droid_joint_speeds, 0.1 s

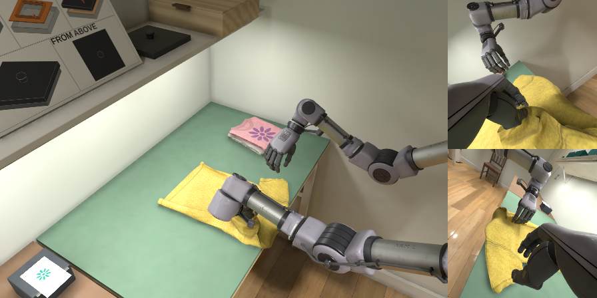R joints 38 7 80 46 -101 -60, 599 -204 98, 2 7 -100, 31 95 7, 33, tips 15 23 124, 23 71 125, 5 71 125, -13 72 121, -33 72 109. L joints 46 -11 51 43 -91 -82, 601 11 38, -1 -24 -97, 4 97 -24, 0, tips 16 -47 121, 22 -60 126, 5 -58 125, -11 -52 122, -29 -54 110. Torso joints 493. Base. Camera 262 749 938, 41 -67 -61, -85 -53 1

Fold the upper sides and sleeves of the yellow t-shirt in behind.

[0.00, 0.00, 0.00, 0.00, 0.00, 0.00, 0.65, 0.000, 0.000, 0.000, 0.000, 0.000, 0.000, 0.000, 0.000, 0.000, 0.000, 0.000, 0.000, 0.000, 0.000, 0.000, 0.02, -0.02, -0.04, -0.02, 0.03, 0.00, 1.00, 0.000, 0.000, 0.000, 0.000, 0.000, 0.000, 0.000, 0.000, 0.000, 0.000, 0.000, 0.000, 0.000, 0.000, 0.000, 0.000, 0.000, 0.000, 0.00]
